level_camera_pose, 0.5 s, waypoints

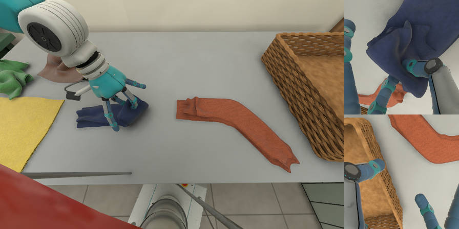R 335 115 160, 0 100 0, -52 0 85, 60, tips 0 -37 124, 96 0 109, 0 36 123, -92 0 112. L -125 310 205, 32 94 -12, -87 34 35, 5, tips 0 10 122, 76 0 122, 0 -8 120, -84 0 118. Base. Head 20 60. Camera 374, 0 87 50, 100 0 0
R584529290500600500448500585060t500500500i500500500m500500500r500500500 L469577301532594488413534535005t500500500i500500500m500500500r500500500 B500500500 E500500

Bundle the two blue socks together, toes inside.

R584529290500600500448500585059r496500496 L463578302557581487421558520000t500478484i501500500m500527478r499500500
